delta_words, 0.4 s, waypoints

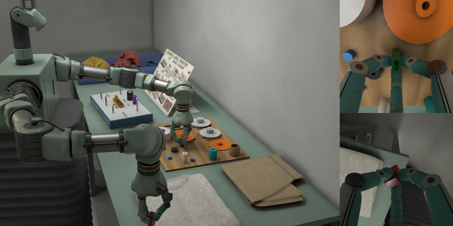R -54 698 898, 0 100 0, -100 0 -8, 10, tips 0 -15 146, 9 5 146, -12 7 147. L 57 821 1599, 0 100 0, 68 0 73, 10, tips 0 14 146, 12 -8 147, -9 -5 146. Base. Camera 866, 0 40 92, 100 0 0

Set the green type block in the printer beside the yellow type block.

R left 5 up 4 away 121 ccw 11 close 10t500509496i497499499m507491495 L left 25 up 100 away 9 cw 6 tipright 1 close 10t500492496i490510494m509505495 B500500500
